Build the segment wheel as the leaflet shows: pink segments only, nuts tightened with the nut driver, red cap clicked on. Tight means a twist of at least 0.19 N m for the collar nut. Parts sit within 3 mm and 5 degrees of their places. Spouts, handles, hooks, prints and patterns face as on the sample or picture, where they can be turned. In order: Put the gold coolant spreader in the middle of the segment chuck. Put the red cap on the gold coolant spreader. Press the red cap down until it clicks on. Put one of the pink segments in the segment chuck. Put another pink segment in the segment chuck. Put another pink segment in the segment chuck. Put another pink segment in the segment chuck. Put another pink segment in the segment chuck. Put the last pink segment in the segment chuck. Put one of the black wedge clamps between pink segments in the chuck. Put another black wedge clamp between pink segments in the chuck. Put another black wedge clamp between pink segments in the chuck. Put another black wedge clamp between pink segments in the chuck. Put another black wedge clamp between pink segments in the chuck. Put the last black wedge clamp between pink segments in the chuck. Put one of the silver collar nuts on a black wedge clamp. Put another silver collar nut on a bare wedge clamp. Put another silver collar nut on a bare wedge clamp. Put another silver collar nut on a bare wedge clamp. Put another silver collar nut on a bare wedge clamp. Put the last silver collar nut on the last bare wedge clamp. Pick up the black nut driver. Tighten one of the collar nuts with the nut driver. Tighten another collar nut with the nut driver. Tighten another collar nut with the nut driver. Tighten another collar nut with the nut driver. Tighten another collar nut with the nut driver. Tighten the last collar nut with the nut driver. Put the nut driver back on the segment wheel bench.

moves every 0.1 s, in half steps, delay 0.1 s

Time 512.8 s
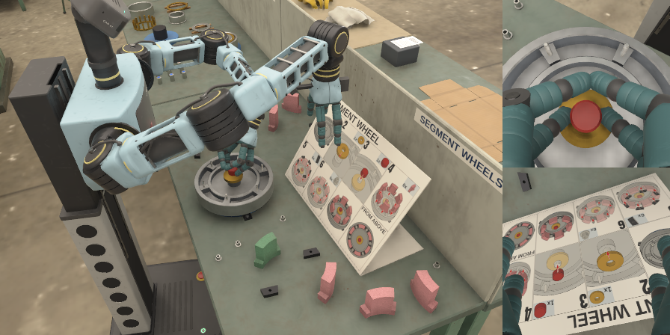C541 R530656465500600500489500599112t519434631i519566631m481566631r481434631e473614416 L467705486455572446423500564000t519509627i519496625m481481630r481519630e455655581

Lt500507503i500490504
Lt500495498i500506497m500516494r500484494
Lt500485493i500521489m500527487r500473487
Lt500483492i500524487m500531485r500469485
Li500517491m500531485r500469485
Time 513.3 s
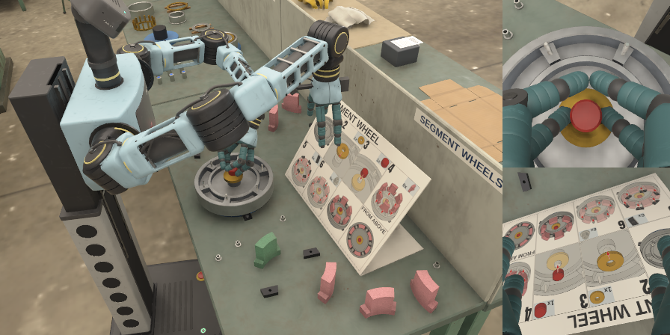C541 R530656465500600500489500599112t519434631i519566631m481566631r481434631e473614416 L467705486455571446423501564000t519508626i519497625m481481630r481519630e455655581

Lt500492496i500512493
Lt500499500i500502499m500521492r500480492
L498510499t500514504i500484505m500503499r500498499
L498508499t500522505i500472507m500491501r500509501
Li500474506m500489501r500511501
L497500501m500489501r500511501
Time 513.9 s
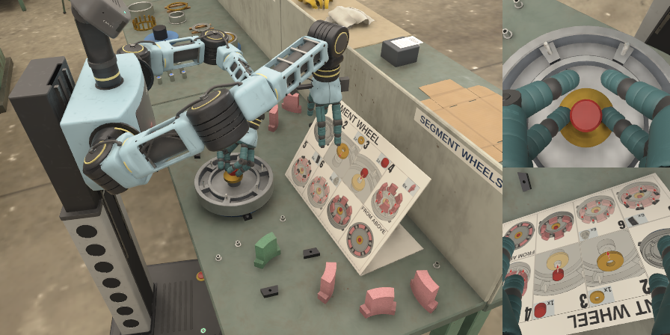C541 R530656465500600500489500599112t519434631i519566631m481566631r481434631e473614416 L467705486455572446423500564026t519524631i519481630m481478630r481522630e455655581

L498492499m500491501r500509501
L496480499m500497500r500504500
L496476499503500497500i500499500m500501500r500499500
L495476496513500488500t500499500
L493478495525500479500i500501500
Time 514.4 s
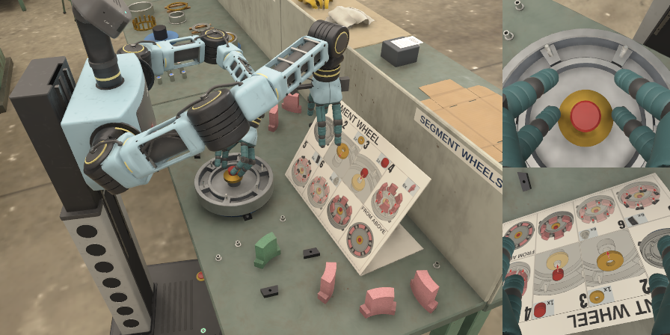C541 R530656465500600500489500599112t519434631i519566631m481566631r481434631e473614416 L467703486456572447423500564044t519530632i519470631m481469631r481531631e455655582

L492480493534500472500
L492482493539500467500
L493482491542500466500e526426458
L492486493539500467500e524428451
L494488494528500476500
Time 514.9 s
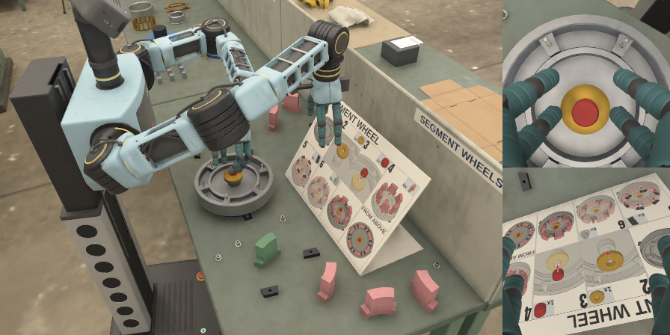C541 R530656465500600500489500599112t519434631i519566631m481566631r481434631e473614416 L466700485471589466423500564043t519529632i519471631m481470631r481529631e458644577

hold
hold
hold
hold
hold
